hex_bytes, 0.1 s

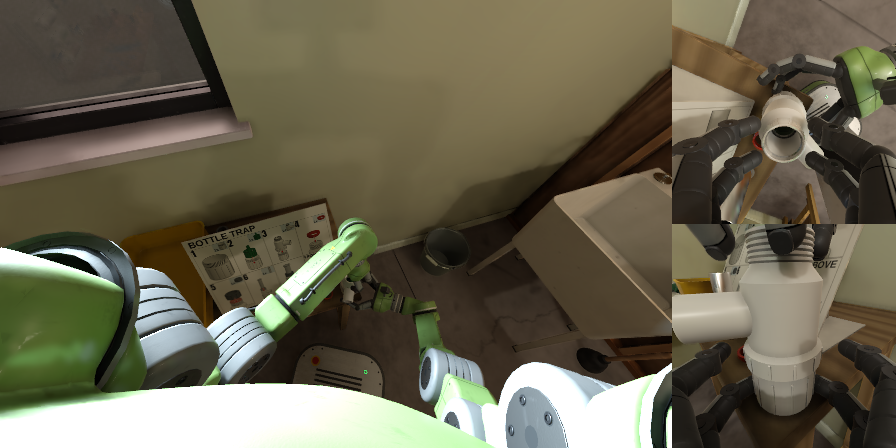R 48 840 264, -92 14 37, 37 0 93, 98, tips 19 -56 146, 18 58 146, -18 32 146, -18 -32 146. L 45 737 263, -1 100 0, 67 1 -74, 42, tips 19 29 147, 18 -29 146, -18 -29 147, -18 29 147. Base. Camera 1670, 0 85 53, 100 0 0

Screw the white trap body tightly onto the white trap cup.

80080080080080080039D800800800800800800800800800800800800800800800800800800A9D800800800800800800800800800800800800800800800
